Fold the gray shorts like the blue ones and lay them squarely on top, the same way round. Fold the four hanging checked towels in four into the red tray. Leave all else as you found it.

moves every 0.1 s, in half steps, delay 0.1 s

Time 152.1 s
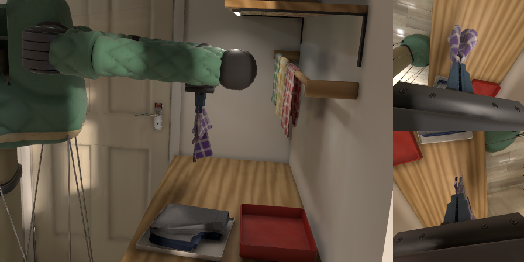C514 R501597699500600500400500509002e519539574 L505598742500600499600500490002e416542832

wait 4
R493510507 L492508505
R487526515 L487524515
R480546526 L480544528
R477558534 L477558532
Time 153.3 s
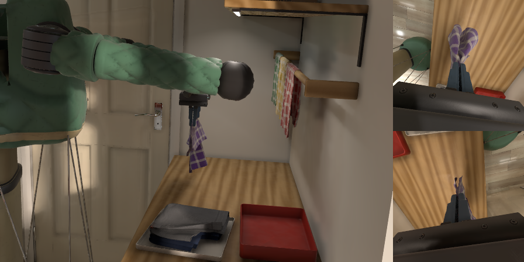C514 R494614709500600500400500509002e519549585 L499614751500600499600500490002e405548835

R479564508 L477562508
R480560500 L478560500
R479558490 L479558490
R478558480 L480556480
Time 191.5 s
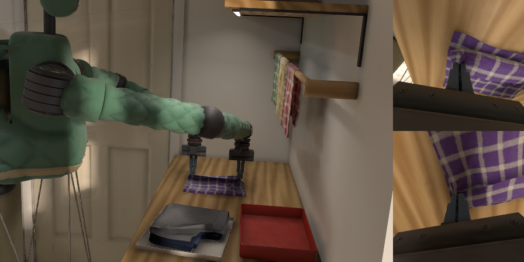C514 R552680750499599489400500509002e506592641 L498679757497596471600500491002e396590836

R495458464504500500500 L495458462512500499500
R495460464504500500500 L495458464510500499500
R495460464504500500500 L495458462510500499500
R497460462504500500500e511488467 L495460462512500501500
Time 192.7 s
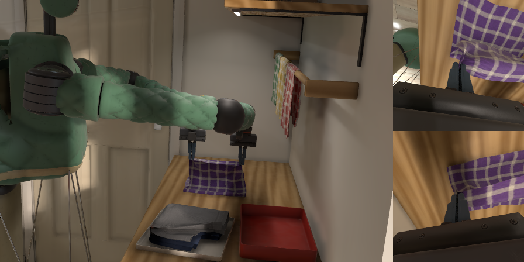C514 R550656727500600498400500509002e518579607 L496654733500600493600500491002e414586831

R494462456502500500500 L494460456506500499500
R494470456502500500500e503490468 L494468454506500501500e550492478
R494478454502500500500e503492466 L494474452506500501500
R495486446 L493482446
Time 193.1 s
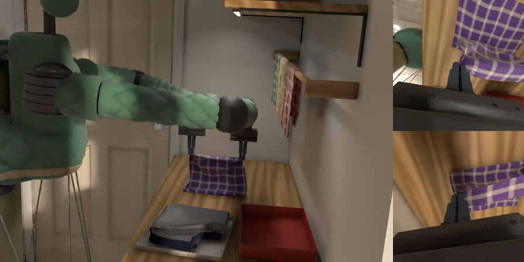C514 R549649719500600499400500509002e519575597 L495646724500600497600500491002e422584828

R493492440 L493490438502500500500
R492496436 L492496434
R492498436 L492496434
R494498448 L494496448
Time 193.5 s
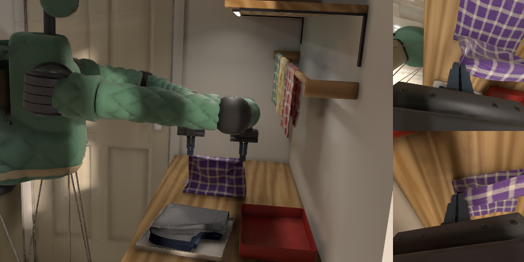C514 R548647707500600500400500509002e520574585 L494644713500600500600500491002e432585822

R496498472e499502488 L495498470
R499502508 L497504508
R501508538 L499510538
R501516554 L503516556
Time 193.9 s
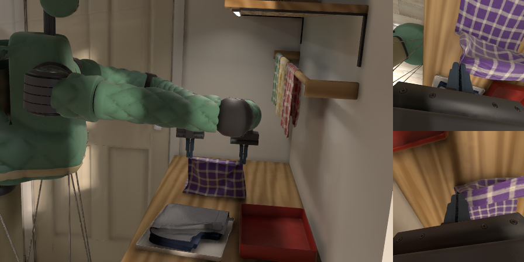C514 R547647702500600500400500509002e520573580 L493645707500600500600500491002e436587819

R503518554 L503518556498500500500
R504520548496500500500 L502522550496500500500
R503522540494500501500e496512575 L504524542492500501500
R503528538492500499500e494516575 L503528540490500501500e454506522
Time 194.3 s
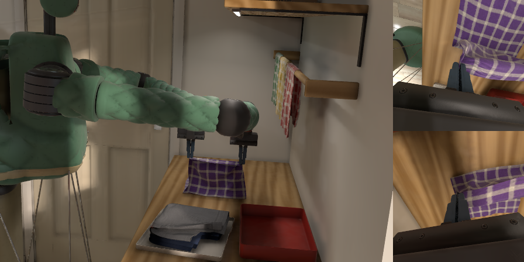C514 R548652713499600498400500509002e519577591 L494649718500600498600500491002e426587825

R503528536492500499500e490522573 L501530538490500499500e458502520
R501530536492500501500e488522575 L501532536490500499500
R501532534492500501500e486526573 L501536536488500501500
R501532534492500499500e484528576 L501536536488500501500
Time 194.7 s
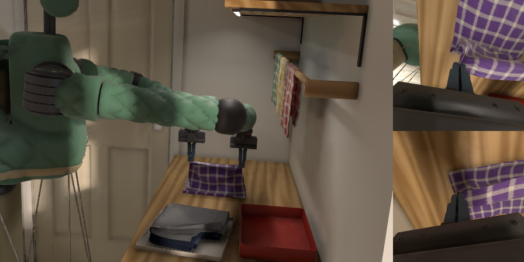C514 R549659721499600492400500509002e518579604 L495656727499600490600500491002e417587829

R501532532492500499500e482528576 L501536534488500501500
R501534532492500499500e479530576 L501538532488500501500
R502534528490500501500e477526580 L503536530488500501500
R500536528490500501500e473530583 L501538530488500501500
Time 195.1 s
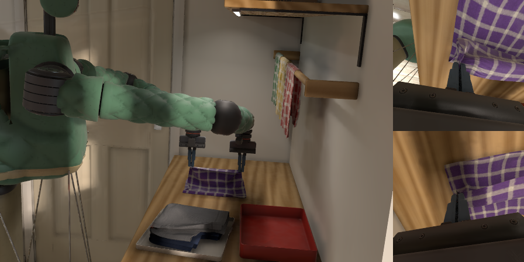C514 R550666729499599486400500509002e516582617 L496664735498598481600500491002e408589832

R502532528490500499500e471530583 L500538528488500501500
R500534528490500499500 L501538530488500501500
R500536528490500499500 L501540530488500501500
R500536528488500501500 L501538530486500501500
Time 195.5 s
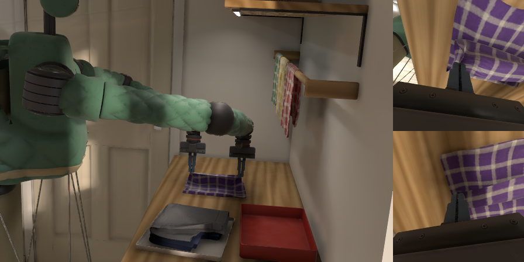C514 R550674735498598478400500509002e511587630 L497673741497596472600500491002e402591834

R502532528486500501500 L503536530484500501500
R500530526486500499500 L502532528484500501500
R500526524486500499500 L500530526486500501500
R499518516488500499500 L500522520490500499500
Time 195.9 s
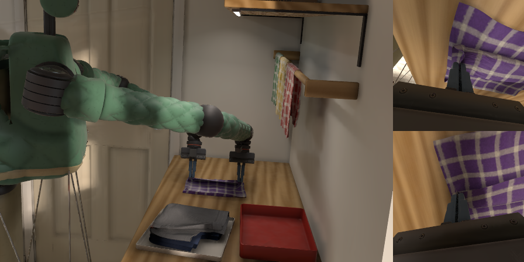C514 R551682742496595469400499509002e503592647 L497682748496592461600500491002e398593835

R497512510492500499500 L499514514494500499500
L498506504
R498498498
hold
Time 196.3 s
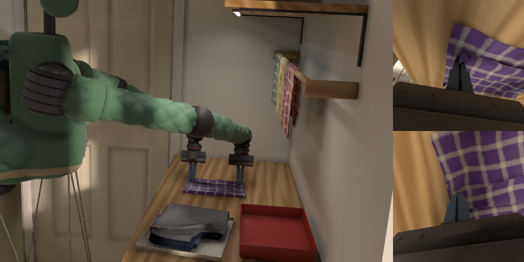C514 R551686745497593463400500509002e497595657 L497686752496590456600500491002e395595835

hold
hold
R500496496500500500510 L494496501500500500510
R504496496500500500514 L490496501500500500514
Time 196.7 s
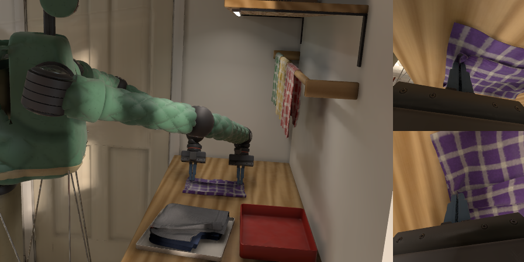C514 R551686745497593463400500509002e497595657 L498686752496590457600500491002e395595835

R506496495 L488496499
R506494497500500500519 L488496499500502500515
R504494498 L492494501
R502494500502500500504 L494494503500500500503
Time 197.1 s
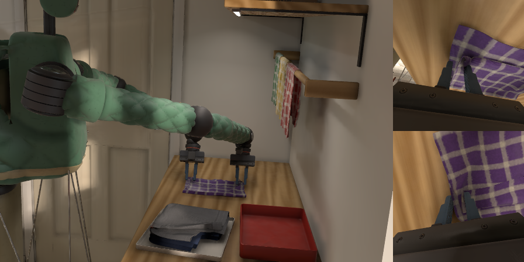C514 R553686745496593463400500509025e496596658 L496686752496590456600500491025e394594836

R500492502506500497500 L494490503
R500486504508500497500 L496486504500500500503
R500478504512500499500 L497478508
R501470508514500499505 L497470514500500500503
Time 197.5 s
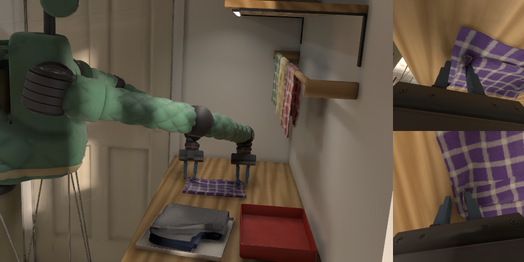C514 R554685746497594465400500509029e497595657 L495685753496590456600500491031e393593836

R501464510514500499500e498488504 L500462518
R497464512514500499500e499488510 L499462516
R500474504 L499474510
R498488500
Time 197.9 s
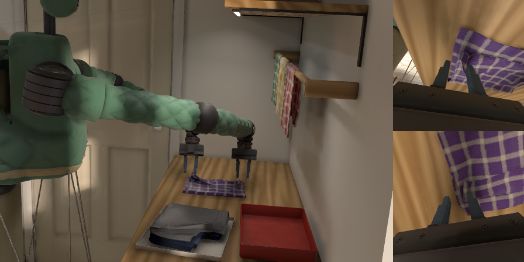C514 R555678749498597475400500509034e501590652 L495678757496590456600499491034e390590837

hold
hold
hold
R489496489502500500503 L506496499504500500500
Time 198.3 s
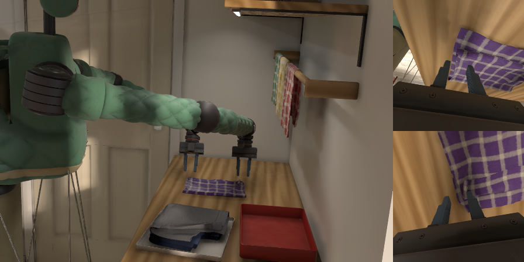C514 R555677749498597476400500509034e501590651 L495677758496590456600500491034e390590837

R480494482504500500506 L514494501508500499505
R473492470506500499500 L524492500512500499500e537502491
R463490465508500499504 L532492501514500499510
R454490458510500499500 L540490503518500498500
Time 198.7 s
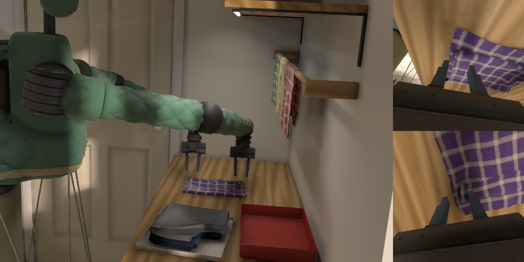C514 R551677746498598478400500509040e505589644 L498677758496592460600500491039e393590837

R450490456510500499504 L541490505520500498504
R450488456510500501500e521502438 L543490504520500498500
R450488458510500501505e517502442 L543490504518500498504
R450488456510500499500e515506440 L543490504520500498500
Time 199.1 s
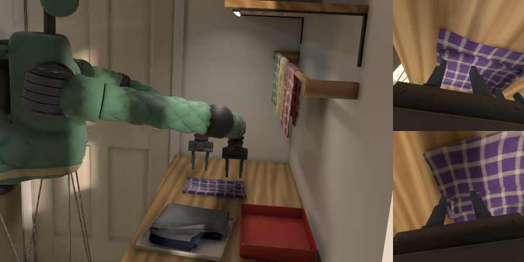C514 R542676738499599485400500509048e512588626 L507675759497596473600500490048e401590835

R450488456510500499504e513504443 L543488506520500498505
R450488456510500501500 L543488504520500498500
R450488456510500501504 L541488505520500496503
R452490460510500501500 L538488503518500496500
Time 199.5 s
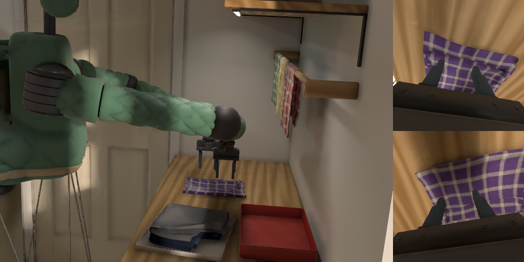C514 R532674729500600493400501509057e516586611 L516674761498599486600500490057e411591831

R457490464510500499500 L535492505516500499500e546500480
R465492471506500499500 L528492504514500499500e544498480
R476494478504500500500 L520492502510500499500
R487496489
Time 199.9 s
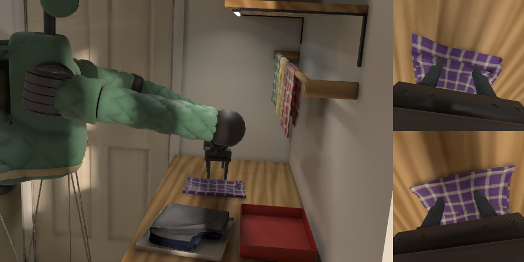C514 R523672722501600499400501509061e518587599 L524672762500600498600500490060e418589828

L502496500502500500503
R498496498
hold
L498496496
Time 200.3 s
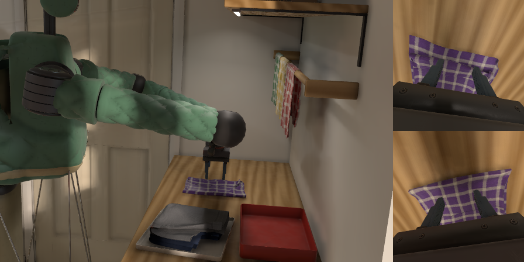C514 R522672721501600500400500509061e518587597 L525672762500600500600500490061e420589827

hold
hold
hold
R510500505 L485500487500500500497
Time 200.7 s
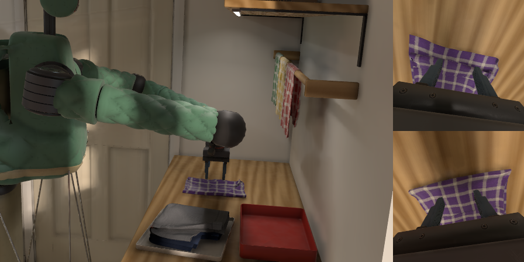C514 R522672720500600500400500509061e518587597 L525672762500600500600500490063e420589827

R523502516500500500495 L468502477
R538506527 L451506462
R549508536500500500491e491514553 L440510453500500500491
R553512538e489516559 L435514447
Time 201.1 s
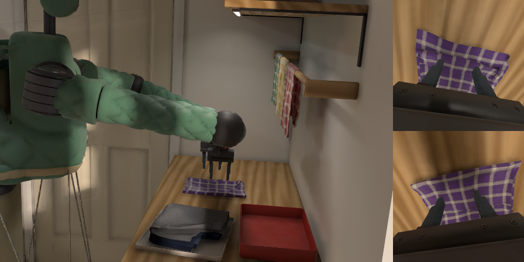C514 R528674725500600500400500509051e517588601 L518674757500600500600500490052e418590828

R551514538502500500495e487520561 L435514449500500500495
R543518532e487522557 L444516455
R539518529500500498497 L454518460500500500497
R526520522500500498500 L469520469
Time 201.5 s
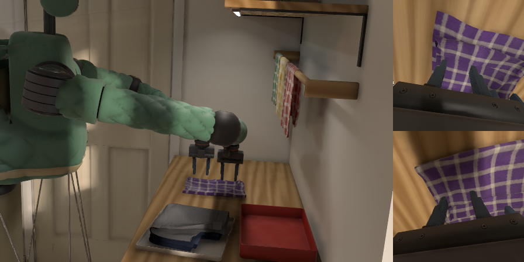C514 R538677733499600500400499509043e516590610 L506678747500600500600500490044e415592829

R516520519 L480520478
R511522513 L486522483
R507522511 L491524487
R503524508 L493524491
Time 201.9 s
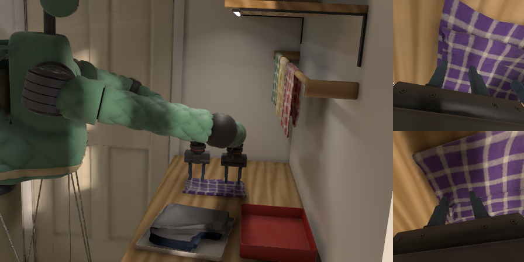C514 R542683737500600500400500509044e514593617 L502683743500600500600500490044e415595829

R500522504 L495522492
R500518500 L495518494
R500512500 L498512496
R501504508 L498504504
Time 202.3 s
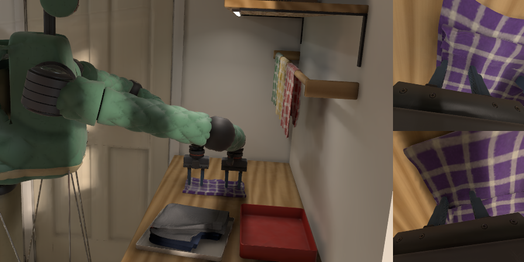C514 R543688738500600500400500509044e512597619 L502688742500600500600500490044e415598828

R499498516 L501500514e502498500
R498496528 L502496526e496492504
R501496536 L503496534e491492507
R502496542 L501496540
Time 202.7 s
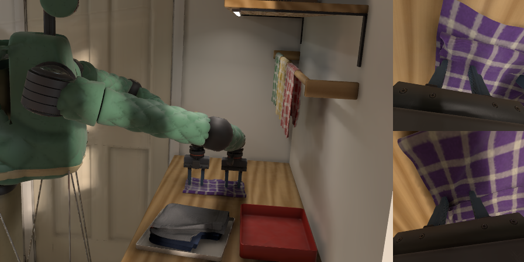C514 R543688743500600500400500509044e511598623 L502688746500600500600500490044e414597828

R502496542e474508569 L501496540
R501496540e472510567 L501496536
R503496538e472508569 L503496536
R501498536e469512565 L503496536
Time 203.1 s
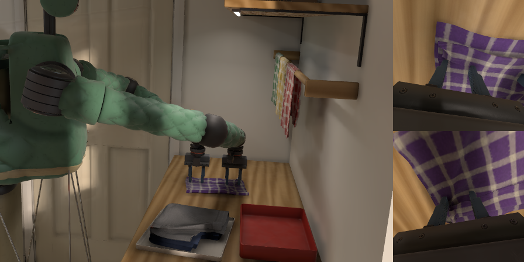C514 R544688752500600500400500509044e508598633 L503688754500600500600500490044e410594831

R501496532 L501496532
R501496530 L500496528
R500496528 L500496528
R500496524 L502496526
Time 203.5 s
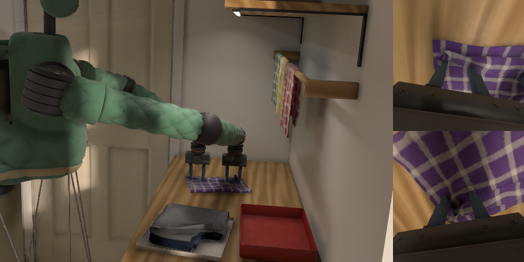C514 R545689759500600500400500509044e504598642 L503688762500600500600500490044e407593832

R500494522 L502496524
R500494518 L500498522
R499496516 L500498520
R499496514 L500496518
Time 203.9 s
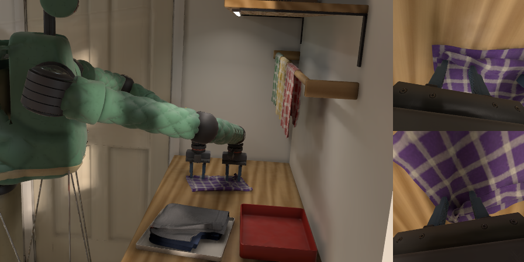C514 R545688764500600500400500509044e500599649 L504688767500600500600500490044e404592833

R501496510 L499496516
R499496506 L499496514
R498494502 L501496512
R496488500 L501490510
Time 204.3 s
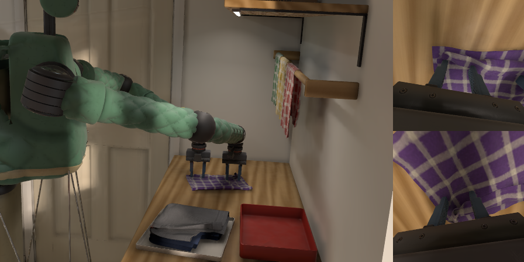C514 R546688767500600500400500509044e498599652 L504688771500600500600500490044e403592834

R496480498 L501482508
R496468498 L500468504
R496458496 L500458502
R494462497e492488521 L500462500
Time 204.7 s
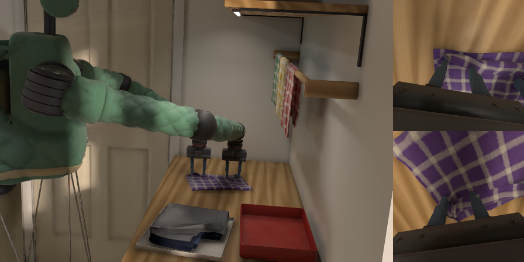C514 R545684767500600500400500509044e499598652 L505684773500600500600500490044e401590835

R494472499e488490523 L500472500
R498484498 L500486500
hold
hold
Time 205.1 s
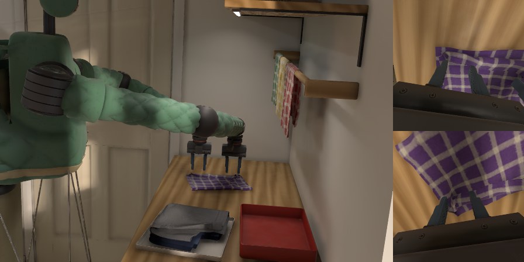C514 R545680767500600500400500509044e501594651 L505680773500600500600500490044e400588835

hold
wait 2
R498494496
R498494496
hold
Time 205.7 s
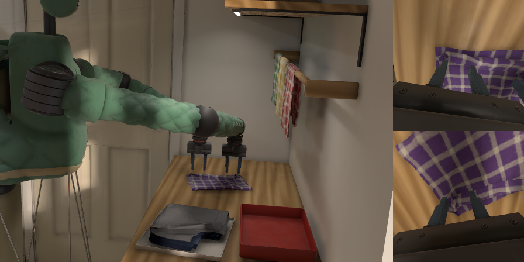C514 R545680767500600500400500509044e501594651 L505680773500600500600500490044e401588835

R498496496
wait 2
R486496481500498500506 L499496494500498500503
R477494462500494500518 L501494492500494500509
R467494441500492500500 L505494488500492500500
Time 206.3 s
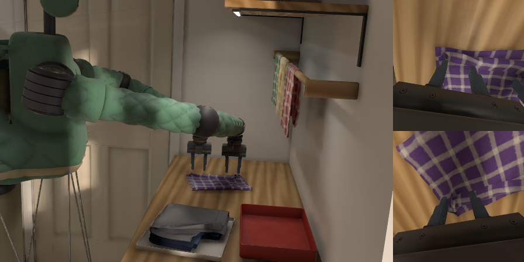C514 R544679766500600500400500509044e502594649 L505680773500600500600500491044e401588835

R458494429500490500514 L507494485500490500506
R455496424500488500500e526504429 L507496485500488500500
R457496423500486500515e524500434 L507496487500486500507
R462496431500486502500e519500444 L505496488500484500500e521504492
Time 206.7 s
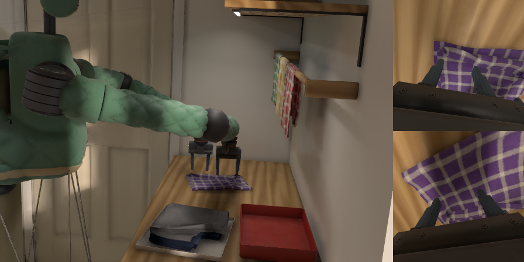C514 R536679753501600500400501501076e510593631 L507679771500600500600500498059e403589834

R469496442500486502509 L503496488500486500504
R480498454500488502500 L503496488500488500500
R489502463500490500500 L501498488500490500500
R495512470 L501504490
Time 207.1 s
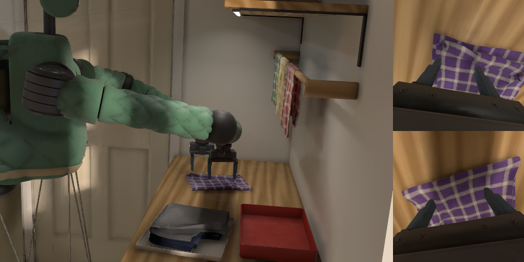C514 R530679740500600500400500492100e514591618 L508679769500600499600500508070e405589834

R500520476 L501508490
R500524482 L499512490
R501522488 L499514492
R499520494 L497516494
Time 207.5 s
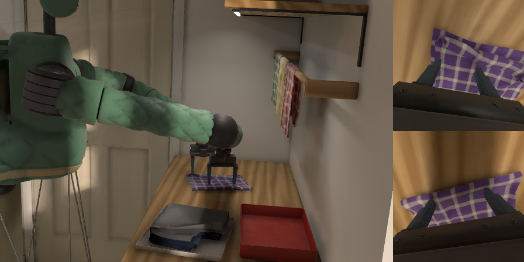C514 R530683735500600500401500489100e514594614 L508681767500600499599500511070e406590833

R498518498 L498518496
R498514498 L498518496
R498512498 L498516496
R500508498e494508519 L500512496
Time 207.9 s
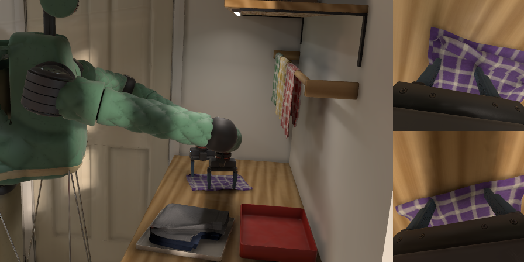C514 R530688735500600500401500489100e514596614 L508686766500600499599500511070e407592832

R498504498 L500508498
R498502498500500500500 L498502502
L497500506
L497498512
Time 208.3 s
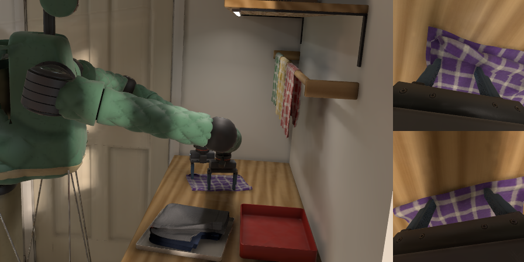C514 R530689735500600500401500489100e513596614 L508688766500600499599500510070e407593832

L496496518
L496496522
L496496522
L496496520
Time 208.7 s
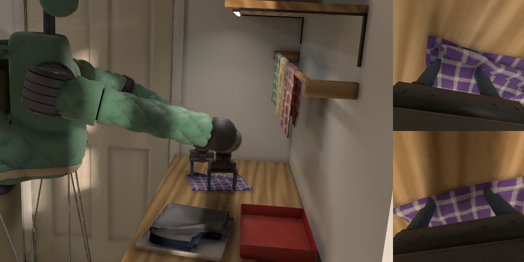C514 R530689735500600500401500489100e513596614 L508688770500600499599500510070e405593833

L496496522
L496496522
L496496522
L496498524
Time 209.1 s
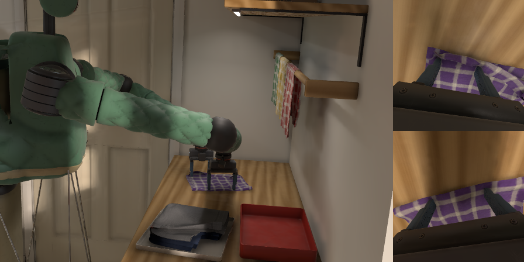C514 R530689735500600500401500489100e513596614 L507688775500600499599500510070e403592834

L496498524
L494498525
L494498525
L494498527
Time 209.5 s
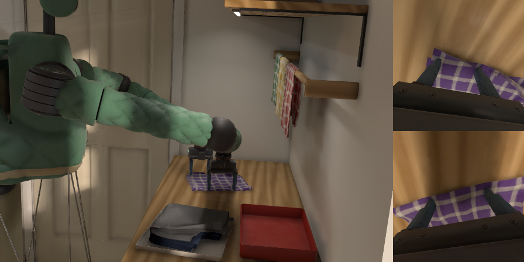C514 R530689735500600500401500489100e513596614 L507689781500600499599500511070e400591835

L496498526e504496500
L496498524
L496496520
L497494516
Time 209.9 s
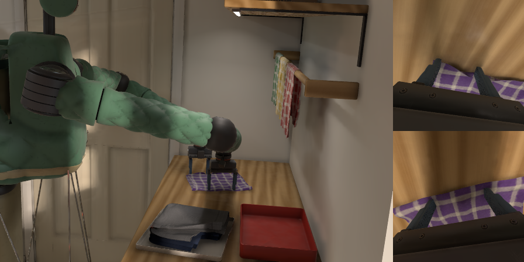C514 R530689735500600500401500489100e513596614 L506689786500600499599500510070e398589836

L501488510
L503476506
L502464504
L502464502
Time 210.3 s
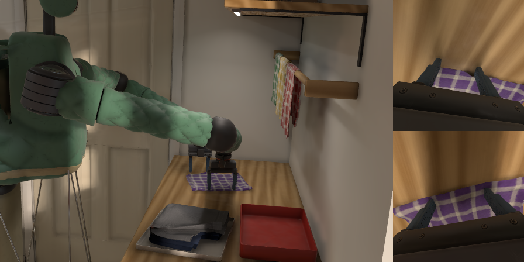C514 R530689735500600500401500489100e513596614 L506687789500600499599500511070e396588836

L502472500
L500486498
L498494498
hold
